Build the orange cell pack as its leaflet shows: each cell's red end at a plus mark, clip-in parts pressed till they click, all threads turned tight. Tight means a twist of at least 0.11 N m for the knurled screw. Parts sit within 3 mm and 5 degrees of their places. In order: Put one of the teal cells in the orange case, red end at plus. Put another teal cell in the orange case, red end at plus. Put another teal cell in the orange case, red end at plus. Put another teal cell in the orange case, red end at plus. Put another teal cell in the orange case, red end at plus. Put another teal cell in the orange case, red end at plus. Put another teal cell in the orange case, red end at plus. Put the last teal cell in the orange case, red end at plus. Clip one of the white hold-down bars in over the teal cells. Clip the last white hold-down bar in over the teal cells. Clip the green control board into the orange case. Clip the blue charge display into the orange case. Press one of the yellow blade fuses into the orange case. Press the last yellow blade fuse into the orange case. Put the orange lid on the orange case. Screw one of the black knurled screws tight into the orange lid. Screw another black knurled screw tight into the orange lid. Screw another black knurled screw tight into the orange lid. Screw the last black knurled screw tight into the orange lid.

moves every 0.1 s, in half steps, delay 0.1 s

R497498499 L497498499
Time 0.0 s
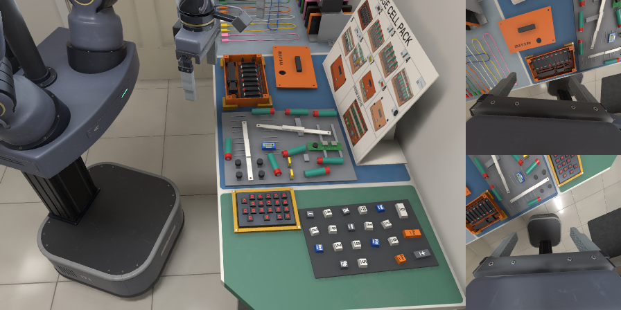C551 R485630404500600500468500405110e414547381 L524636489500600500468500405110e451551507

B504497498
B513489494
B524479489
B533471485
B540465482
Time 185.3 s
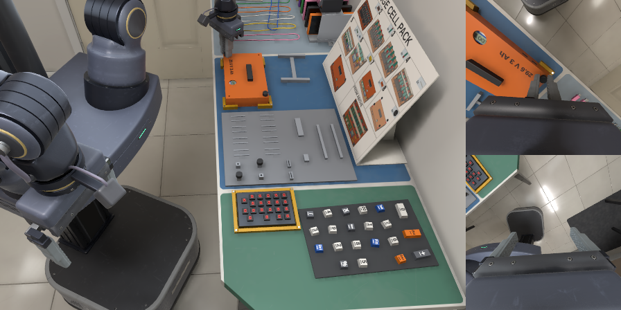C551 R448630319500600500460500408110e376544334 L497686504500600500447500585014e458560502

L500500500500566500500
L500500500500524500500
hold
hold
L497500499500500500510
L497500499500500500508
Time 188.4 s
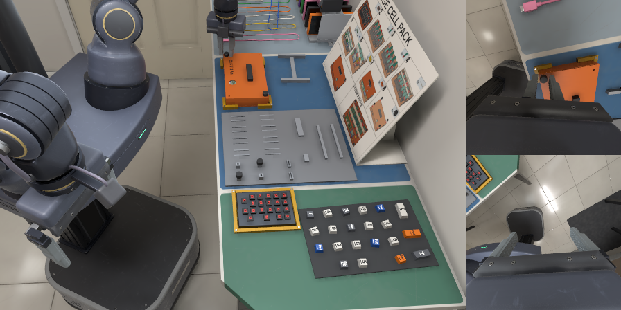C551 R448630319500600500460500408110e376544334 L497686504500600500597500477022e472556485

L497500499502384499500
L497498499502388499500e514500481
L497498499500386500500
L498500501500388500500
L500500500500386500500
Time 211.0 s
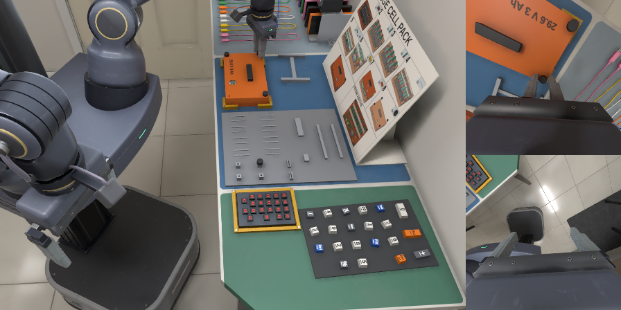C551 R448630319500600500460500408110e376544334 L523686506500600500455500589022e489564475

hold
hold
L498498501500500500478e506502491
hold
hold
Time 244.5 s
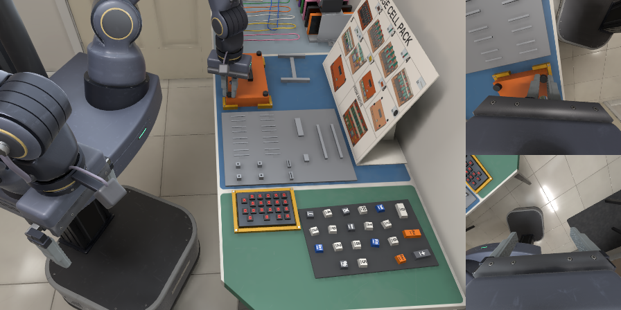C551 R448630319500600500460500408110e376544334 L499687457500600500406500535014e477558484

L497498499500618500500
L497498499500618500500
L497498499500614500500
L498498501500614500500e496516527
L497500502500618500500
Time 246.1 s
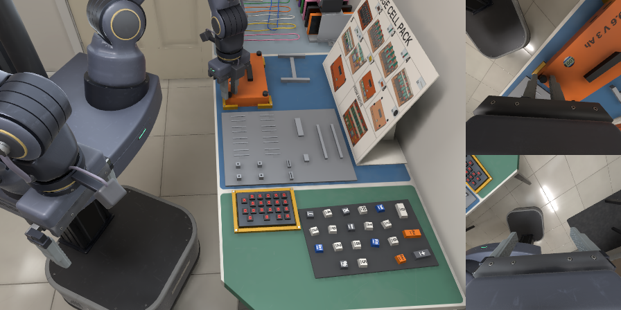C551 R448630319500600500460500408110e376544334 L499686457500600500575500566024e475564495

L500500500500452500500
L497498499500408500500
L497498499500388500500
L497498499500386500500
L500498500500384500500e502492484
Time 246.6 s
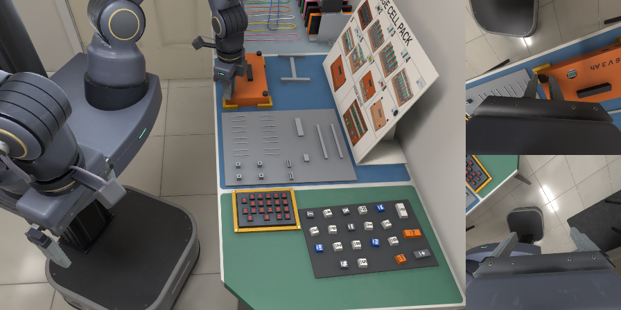C551 R448630319500600500460500408110e376544334 L499686457500600500538500593022e476562492

L498500501500386500500
L498500501502386499500
L497498499502386499500
L497498499500384500500
L498498501500384500500
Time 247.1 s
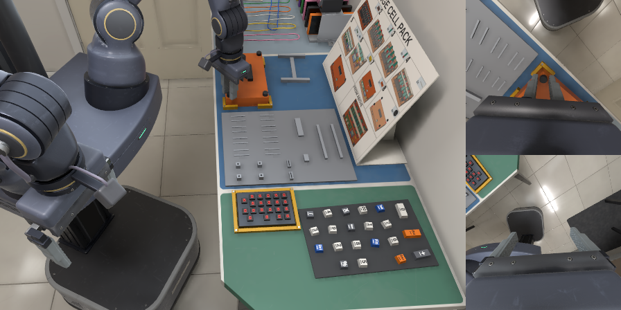C551 R448630319500600500460500408110e376544334 L499687457500600500427500568022e477559487

L500498500500386500500
L497498499500386500500e502494484
L497500499500386500500
L498500501500384500500
L498498501500386500500
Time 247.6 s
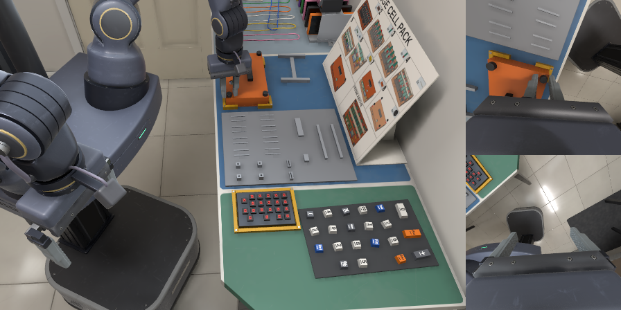C551 R448630319500600500460500408110e376544334 L499687456500600500406500467022e477557482

L500498500500384500500
L498498501500384500500
L497500499500382500500
L497500499500382500500
L498498501500384500500e502494477
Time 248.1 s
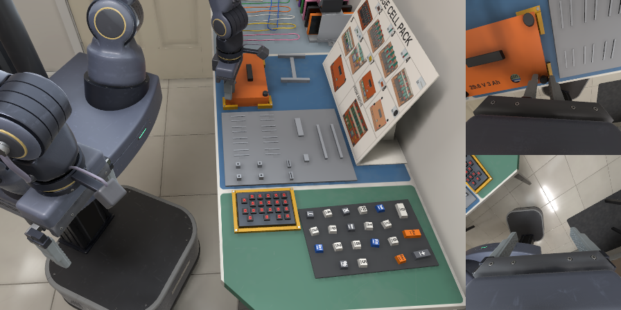C551 R448630319500600500460500408110e376544334 L499687457500600500486500401022e478555475

L498498501500384500500
L498500501500386500500
L497500499500386500500
L497498499500386500500
L498498501500386500500
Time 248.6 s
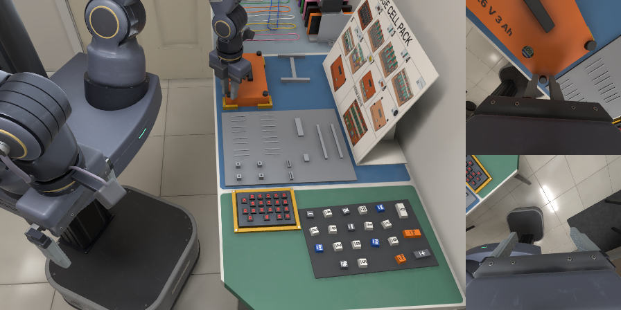C551 R448630319500600500460500408110e376544334 L499687457500600500581500442022e479553467

L498498501500384500500
L498500501500384500500e500498471
L498500501502386499500
L498498501502386499500
L497498499500386500500
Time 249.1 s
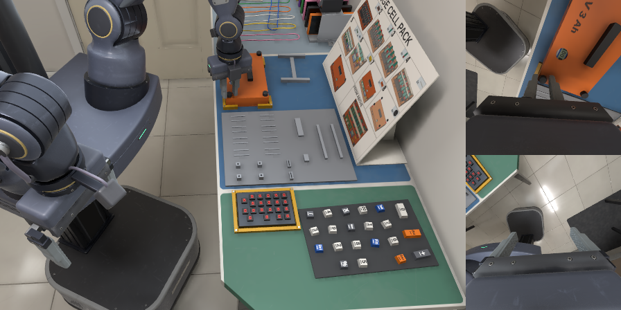C551 R448630319500600500460500408110e376545334 L499687457500600500589500546022e479552458

L498500501500386500500e504500476
L500500500500394500500e504502469
L498498501499434498500
L498498501501478497500
hold
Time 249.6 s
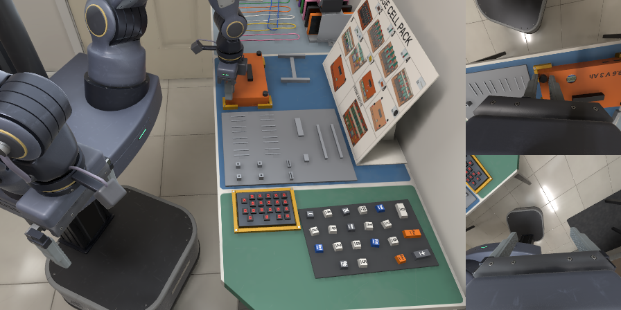C551 R448630319500600500460500408110e376545334 L499687456500600500516500599022e479552450

L500500500500500500500
hold
L498498501500500500478
hold
hold
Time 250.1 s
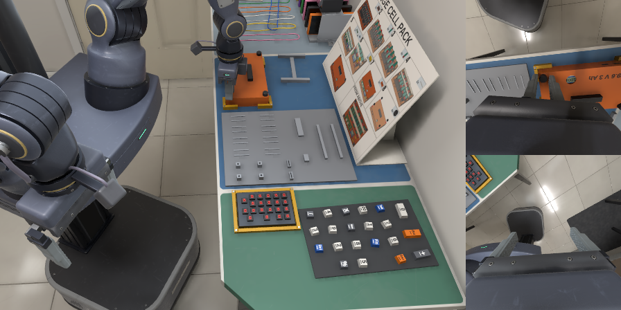C551 R448630319500600500460500408110e376545334 L500687456500600500515500599022e479552450

hold
L498500501
hold
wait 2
L498500501500508500500
L498500501500548500500
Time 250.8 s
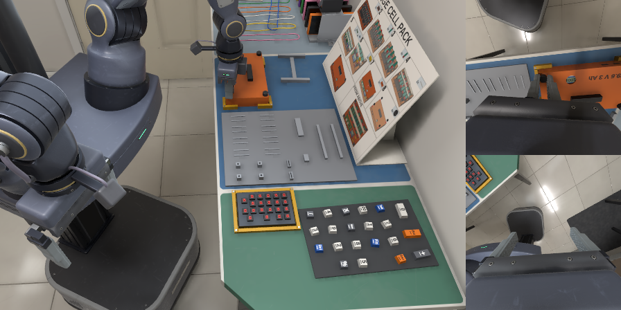C551 R448630319500600500460500408110e376545334 L499686456500600500515500599014e479552450

L498500501500592500500
L498500501500612500500
L498500501500612500500
L498500501500616500500
L498500501500614500500
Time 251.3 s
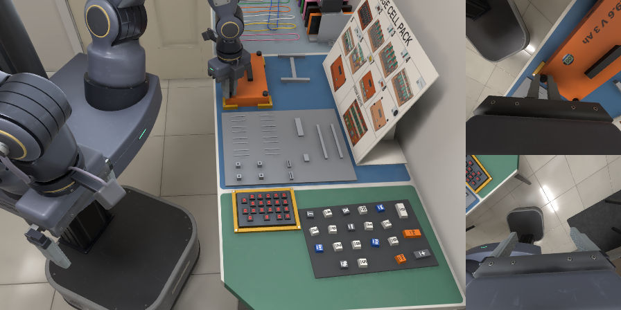C551 R448630319500600500460500408110e376545334 L499686456500600500586500551014e479552456

L499500503500616500500
L499500503500614500500
L499500503500612500500
L499500503500614500500
L499500503500614500500e499506539
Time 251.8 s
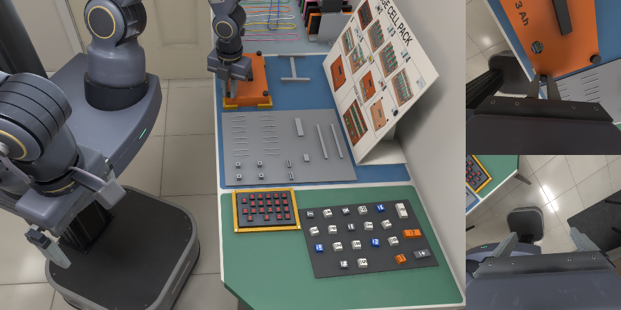C551 R448630319500600500460500408110e376545334 L499686456500600500586500449014e478553464

L498500501500616500500
L498500501500614500500
L498500501500616500500
L500500500500614500500
L500500500500612500500
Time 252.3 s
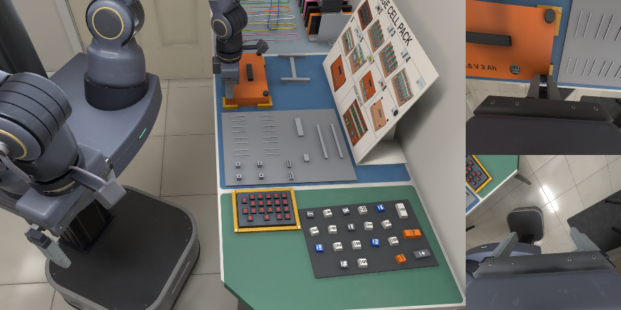C551 R448630319500600500460500408110e376544334 L499687457500600500494500400014e478554473

L500500500500614500500
L498500501500614500500
L497500499500614500500
L497500499498614501500
L497500499498614501500
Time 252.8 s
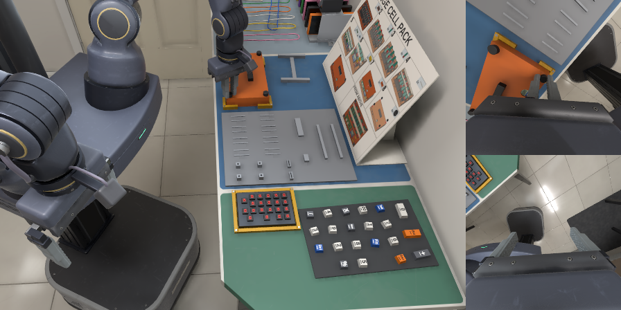C551 R448630319500600500460500408110e376544334 L499687457500600501410500457014e477556479

L497500499498616501500
L497500499498616501500
L497500499498612501500
L497500499500612500500e499514527
L497500499500614500500
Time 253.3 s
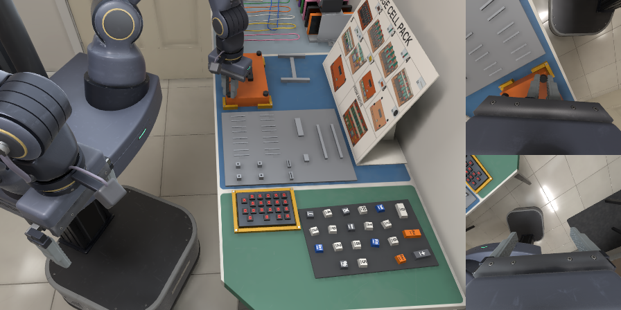C551 R448630319500600500460500408110e376544334 L500687457500600500419500559014e477559485

L496500501500614500500
L497500499500614500500
L497500499498614501500
L500500500498610501500
L498500501500568500500
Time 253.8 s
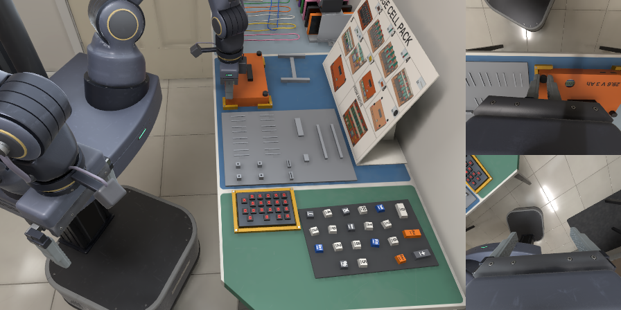C551 R448630319500600500460500408110e376544334 L499687456499600500512500599014e476562491

L498500501499524498500
hold
L498500501500502500500
hold
L498500501500502500516
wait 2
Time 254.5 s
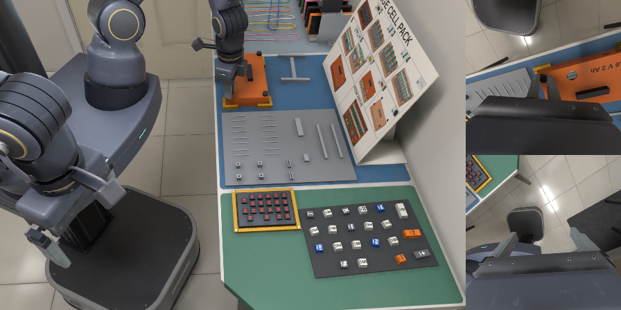C551 R448630319500600500460500408110e376544334 L499687456500600500532500595014e476562492

hold
hold
hold
L497496499
L497482499
L497462499500494500500
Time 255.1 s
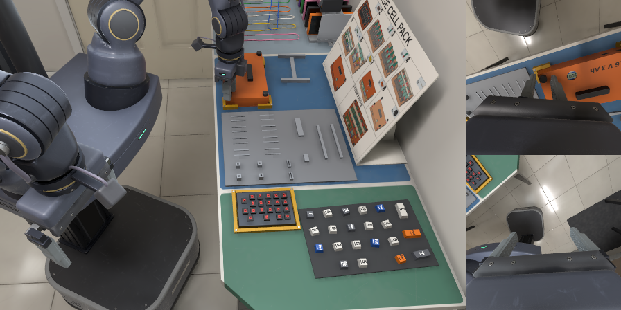C551 R448630319500600500460500408110e376544334 L499686457500600500533500595030e476562492

L496440501500468500500
L493424500500438500500
L486416500500422500500
L480414499500418500500
L477428498500432500500
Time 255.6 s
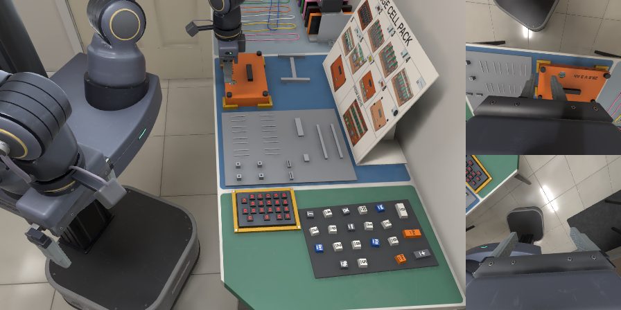C551 R448630319500600500460500408110e376544334 L497667457500600500485500599030e459550486

L480450499498452501500
L488472500498472501500
hold
hold
hold
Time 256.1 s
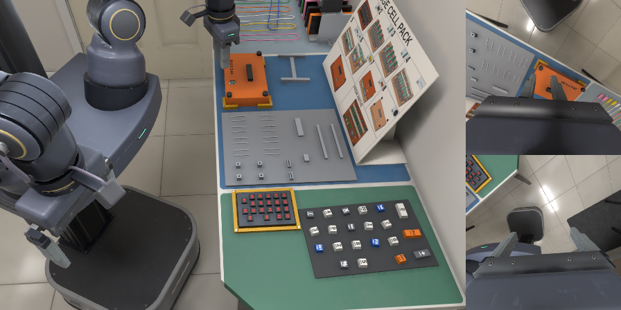C551 R448630319500600500460500408110e376544334 L494658456500600499456501590030e444543478

hold
hold
hold
hold
hold
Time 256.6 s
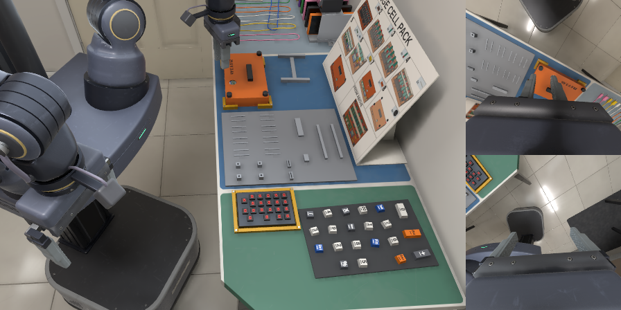C551 R448630319500600500460500408110e376544334 L494658456500600499456500590030e444543478

hold
hold
hold
hold
hold
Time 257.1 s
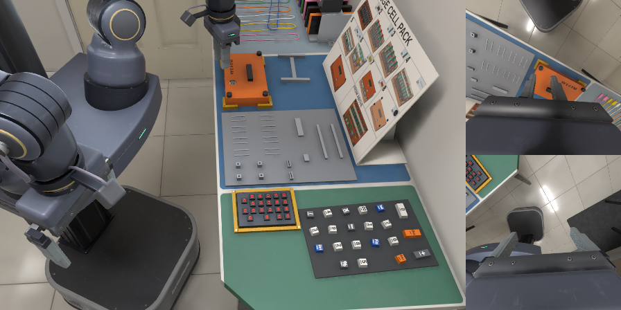C551 R448630319500600500460500408110e376544334 L494658456500600499456500590030e444543478

done
